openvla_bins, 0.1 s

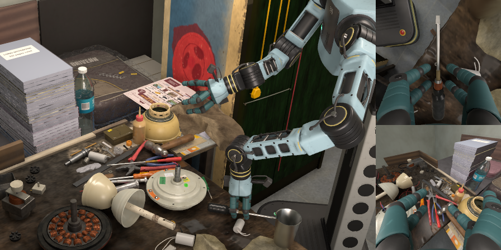R -2 -75 1853, -92 36 13, -10 -54 84, 98, tips 19 -28 131, 19 86 120, -19 27 131, -19 -30 131. L 161 258 1751, 6 85 52, -19 52 -83, 28, tips 19 22 131, 19 -22 131, -19 -22 131, -19 22 130. Camera 1172, 7 -84 -54

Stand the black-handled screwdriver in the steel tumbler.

128 128 128 128 128 128 223 128 128 128 128 128 128 128 128 128 128 128 128 128 128 128 128 128 128 66 128 128 128 128 128 128 128 128 128 128 128 128
